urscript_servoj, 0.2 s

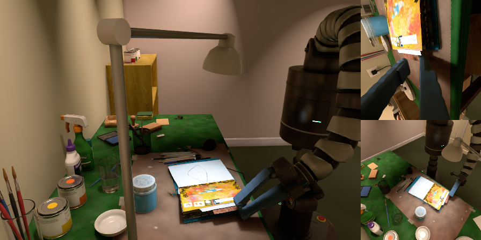R joints -19 29 1 19 74 -17 -106, 720 -52 29, 57 -59 -57, -36 44 -82, 26. Torso joints 287. Camera 1293 143 523, -76 -55 -34, -59 81 0
servoj([-0.3342, 0.5131, 0.0256, 0.3297, 1.2910, -0.2880, -1.8542])
rq_move(198)
set_torso([0.287])

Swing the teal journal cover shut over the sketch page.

servoj([-0.2828, 0.5000, -0.0162, 0.3625, 1.1688, -0.3173, -1.5773])
